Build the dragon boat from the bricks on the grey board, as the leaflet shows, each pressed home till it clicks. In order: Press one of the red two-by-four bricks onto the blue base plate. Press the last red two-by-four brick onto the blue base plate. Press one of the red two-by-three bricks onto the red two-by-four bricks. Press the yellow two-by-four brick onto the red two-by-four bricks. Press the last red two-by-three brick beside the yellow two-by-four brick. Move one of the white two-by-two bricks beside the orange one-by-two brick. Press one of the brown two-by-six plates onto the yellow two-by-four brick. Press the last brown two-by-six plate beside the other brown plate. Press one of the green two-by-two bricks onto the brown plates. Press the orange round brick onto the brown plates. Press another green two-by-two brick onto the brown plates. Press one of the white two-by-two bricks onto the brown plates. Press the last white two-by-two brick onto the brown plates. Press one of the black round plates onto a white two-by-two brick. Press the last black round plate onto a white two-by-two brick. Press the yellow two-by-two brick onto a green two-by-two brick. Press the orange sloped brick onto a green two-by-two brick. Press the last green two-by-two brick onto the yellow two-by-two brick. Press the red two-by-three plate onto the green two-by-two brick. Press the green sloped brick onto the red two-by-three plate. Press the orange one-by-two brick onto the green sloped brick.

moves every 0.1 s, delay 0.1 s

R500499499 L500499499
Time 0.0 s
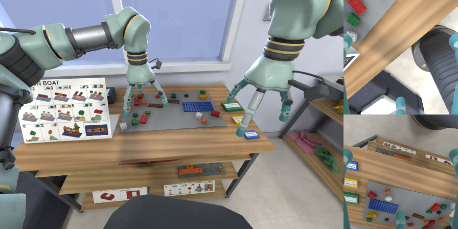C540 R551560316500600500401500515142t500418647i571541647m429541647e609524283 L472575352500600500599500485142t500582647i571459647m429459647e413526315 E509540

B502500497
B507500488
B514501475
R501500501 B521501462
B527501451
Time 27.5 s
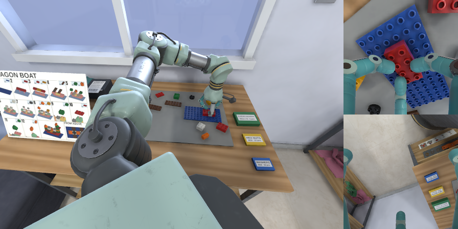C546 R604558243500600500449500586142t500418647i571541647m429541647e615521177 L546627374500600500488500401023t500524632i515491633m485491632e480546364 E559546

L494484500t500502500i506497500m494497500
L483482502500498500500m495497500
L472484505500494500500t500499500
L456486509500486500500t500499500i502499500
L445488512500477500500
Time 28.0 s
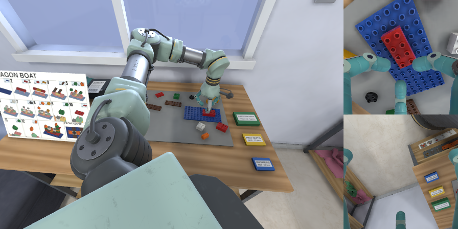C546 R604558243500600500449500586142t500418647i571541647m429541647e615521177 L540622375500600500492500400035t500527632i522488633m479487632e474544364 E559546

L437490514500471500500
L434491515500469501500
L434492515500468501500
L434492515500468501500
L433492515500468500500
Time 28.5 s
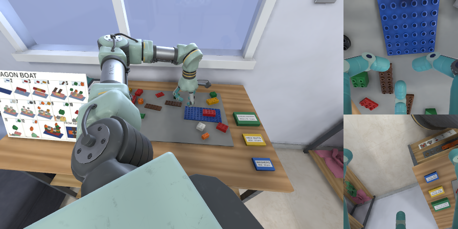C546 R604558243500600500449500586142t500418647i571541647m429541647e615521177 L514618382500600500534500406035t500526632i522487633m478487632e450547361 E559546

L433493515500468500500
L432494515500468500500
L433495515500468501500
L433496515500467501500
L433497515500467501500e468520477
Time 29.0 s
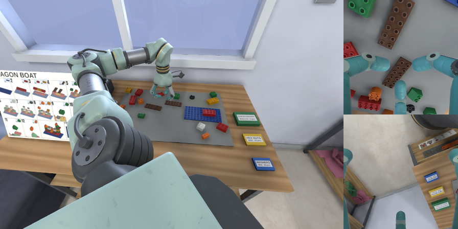C546 R604558243500600500449500586142t500418647i571541647m429541647e615522177 L486616389501600500573499432035t500526632i522487633m478487632e427557351 E559546

L433498515500467501500e472519478
L433499515500468501500
L433499515500469501500
L435500514500470501500
L442500513500473501500
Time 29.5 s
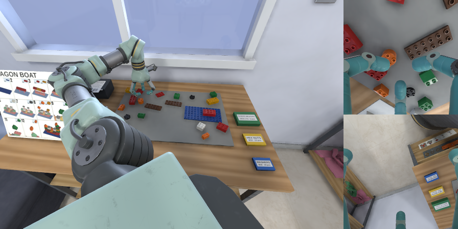C546 R604557243500600500449500586142t500418647i571541647m429541647e615521177 L454616396501600500598499478035t500526632i522487633m478487632e413565340 E559546

L451501511500477501500e491506490
L463503508501484500500
L474506505501491500500
L486505502
hold
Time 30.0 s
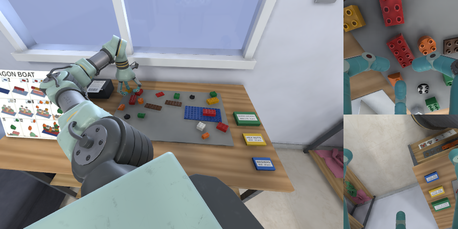C546 R604557243500600500449500586142t500418647i571541647m429541647e615521177 L439617400501600500600499501035t500526632i522487633m478487632e410566337 E559546

hold
hold
hold
L500505499
L501513499500501500500
L501521498500502500500
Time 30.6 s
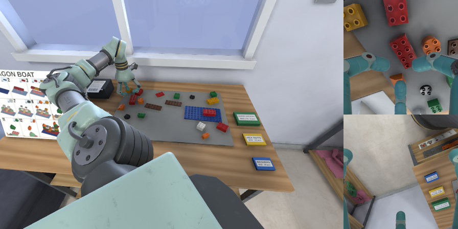C546 R604557243500600500449500586142t500418647i571541647m429541647e615521177 L439619400500600500600500501035t500526632i522487633m478487632e409567336 E559546

L500524499500502500500
L500521498500502500500
L500516498e503509501
L500508498
L500503499
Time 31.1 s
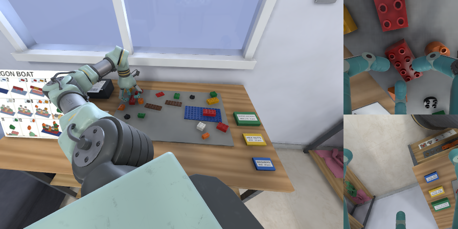C546 R604557243500600500449500586142t500418647i571541647m429541647e615521177 L439628400500600500600500498035t500526632i522487633m478487632e410571336 E559546

hold
hold
hold
Lt500495500i496502500m503502500
Lt500494500i495502500
Li495502500m504502500
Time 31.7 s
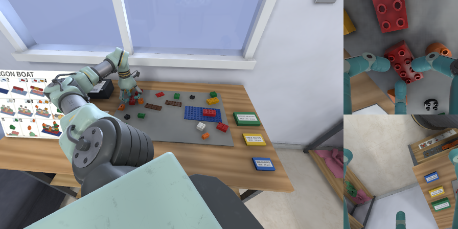C546 R604558243500600500449500586142t500418647i571541647m429541647e615521177 L439629400500600500600500498032t500524632i521488633m479488632e410571336 E559546

Lt500501500i495503500m504502501
Li496503500m503503501
Li496503500m503503501
Li496503500m504503500
Li500501500m505503500
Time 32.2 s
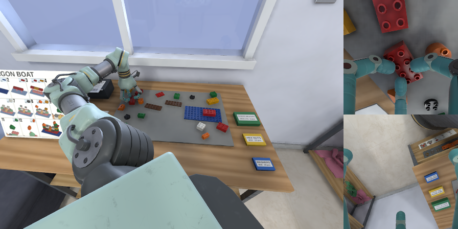C546 R604557243500600500449500586142t500418647i571541647m429541647e615521177 L439629400500600500600500498023t500524633i514492633m484491633e410571336 E559546

Lt500498500i498501499m502501499
Lt500495498i496502497m504502497
L500497499t500494497i494503496m505503495
L500490499t500494497m506504495
L501481498
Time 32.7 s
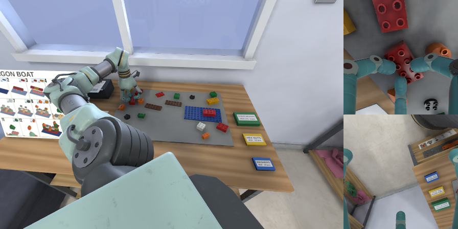C546 R604557243500600500449500586142t500418647i571541647m429541647e615521177 L439628400500600500600500498022t500523633i514492633m485491633e410571336 E559546

L504474497m505503496
L510473495500498500500t500495497
L522478492500493500500i495504496
L534484489500487500500e509500509
L546489485500480500500
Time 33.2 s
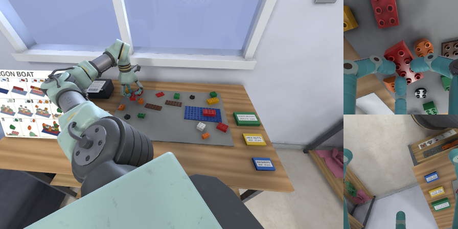C546 R604557243500600500449500586142t500418647i571541647m429541647e616521177 L445619398500600500600500505022t500523633i514491633m485491633e411567337 E559546

L554491483500475500500
L559491481500472500500
L561492480500471500500t500494497i494504496m506504496
L561492480500470500500i494505496e524486522
L561493480500470499500t500493496i493505495m507505495e526479523
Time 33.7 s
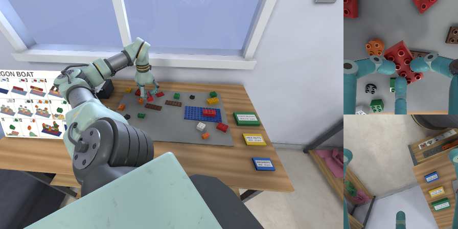C546 R604558243500600500449500586142t500418647i571541647m429541647e615521177 L467616392499600500592501539022t500523633i514491633m485491633e416567342 E559546

L561495480500470499500e529473524
L561497480500470499500m507505496
L561497480500470499500
L561498480500469499500
L561499480500469499500
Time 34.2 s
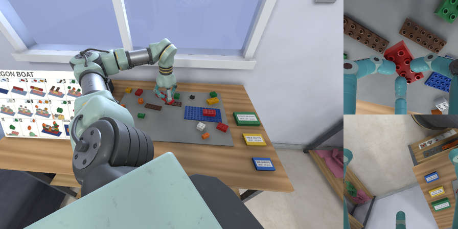C546 R604557243500600500449500586142t500418647i571541647m429541647e615521177 L494615384499600500567500574022t500523633i514491633m485491633e429557352 E559546

L561500480500469499500
L560501480500471499500
L558502481500472499500
L551503483500475499500
L542504485500479499500
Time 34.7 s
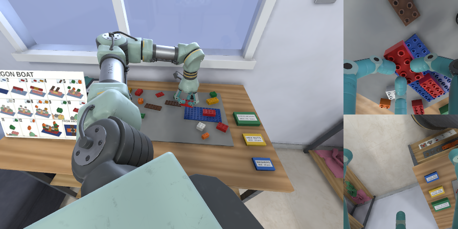C546 R604558243500600500449500586142t500418647i571541647m429541647e615521177 L519616376499600500529500596022t500523633i514491633m485491633e449546361 E559546

L529507489500486499500
L518509493500492499500
L509507496
hold
Lt500494496i495505496m506504496
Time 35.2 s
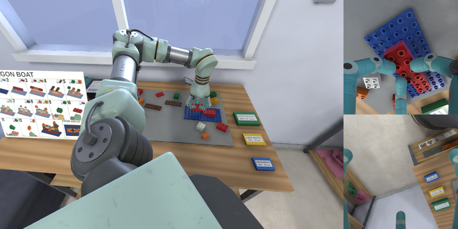C546 R604557243500600500449500586142t500418647i571541647m429541647e615521177 L530620373500600500513500599022t500523633i514491633m485491633e462544363 E559546

Lt500495497i496505497m504504497
hold
L499499499
L499502499500502500500
L498505498501504501500
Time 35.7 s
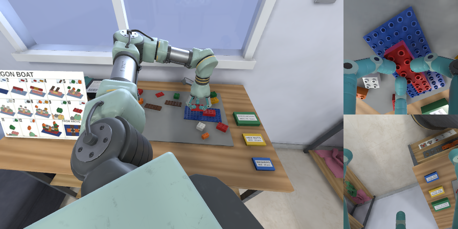C546 R604557243500600500449500586142t500418647i571541647m429541647e615521177 L530620373500600500513500599022t500523633i514492633m485491633e461545363 E559546

L499507498501504501500
L500508498
L501508499500501500500
L500508499
L500505499
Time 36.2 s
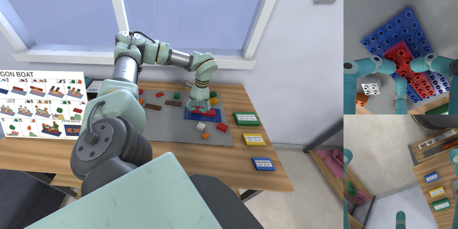C546 R604557243500600500449500586142t500418647i571541647m429541647e615521177 L530624372499600501517500599022t500523633i514492633m485491633e462546363 E559546

hold
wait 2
L500499498
L500500498500500501500
L500501499
L500501499
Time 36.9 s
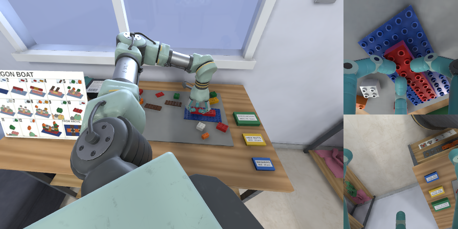C546 R604557243500600500449500586142t500418647i571541647m429541647e615521177 L530625372499600500517500599022t500523633i514492633m485491633e463546363 E559546

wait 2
L500499499
L499499500
hold
L498499499
L499499498
L499499497
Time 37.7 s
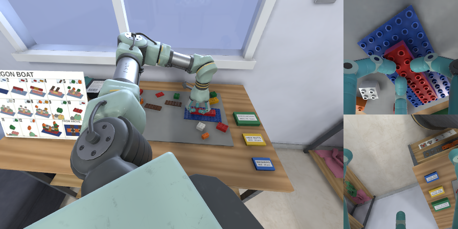C546 R604557243500600500449500586142t500418647i571541647m429541647e615521177 L530626373499600500517500599022t500524633i514492633m485492633e463546363 E559546

L500499497
L501500498t500493496i494504496m505504496
L500503499m506505496
L500506499m505504496
L500509499m506505496
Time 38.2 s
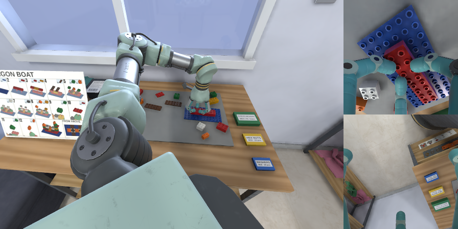C546 R604557243500600500449500586142t500418647i571541647m429541647e615521177 L530626373499600501517500599022t500523632i514492632m485491633e464547364 E559546

L499511500t500493496i493505496
L499513500t500493497
L499514500m506506496
L499516500t500494499i492505496m508505496
L499518500
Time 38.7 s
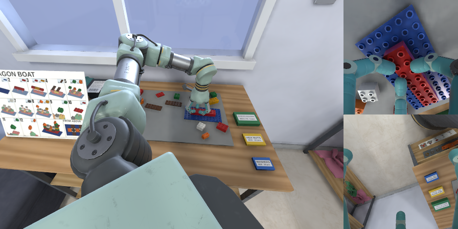C546 R604558243500600500449500586142t500418647i571541647m429541647e616521178 L531628373499600501517499599023t500524631i515492631m484491632e465547365 E559546

hold
hold
L499512499
L499507499
L499502499
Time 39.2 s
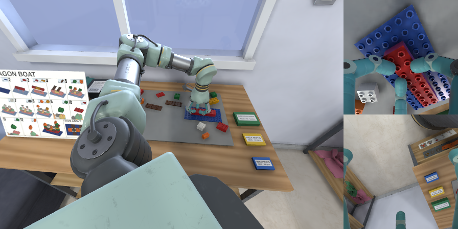C546 R605558243500600500449500586142t500418647i571541647m429541647e616522179 L531628374500600501516499599023t500524631i515492630m484491631e465548365 E559546

L499498499
L499497499
hold
hold
hold
